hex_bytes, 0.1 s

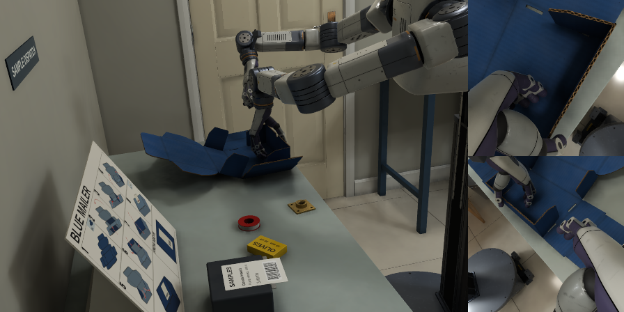R 82 497 1740, 68 67 -30, -64 33 -70, 96, tips 15 -36 106, 21 129 107, 4 130 108, -12 131 105, -31 125 84. L 81 595 1476, 57 81 -10, 80 -58 -16, 60, tips 19 -24 125, 21 -99 125, 4 -99 125, -12 -99 121, -28 -99 105. Base. Camera 1440, -3 39 92, 100 9 0

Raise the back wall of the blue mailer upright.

83D86C72A7EE94091F0008008008008008008008008008008008008008008008008008008008008008005E7800800800800800800800800800800800800800800800800800800
